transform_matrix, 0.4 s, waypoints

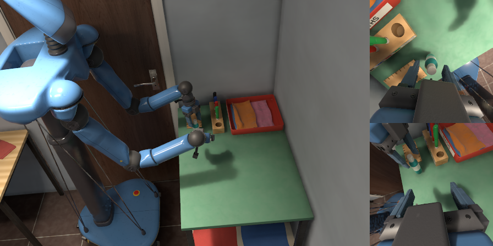R 580 -9 928, 14 69 -71, 98 -19 0, 94. L 544 155 888, 13 -13 -98, -71 -70 0, 59. Base. Camera 582 -1229 2217, -5 72 -69, 99 -4 -11
right matrix: 0.135 0.982 0.135 0.580 0.693 -0.191 0.695 -0.009 0.708 0.000 -0.706 0.928; gripper: 0.094
left matrix: 0.692 -0.711 0.126 0.544 -0.698 -0.704 -0.132 0.155 0.182 0.003 -0.983 0.888; gripper: 0.059
base: 0.000 0.000 0.000

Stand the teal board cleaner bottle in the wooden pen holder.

left matrix: 0.703 -0.711 0.001 0.546 -0.711 -0.703 -0.001 0.154 0.002 0.000 -1.000 0.846
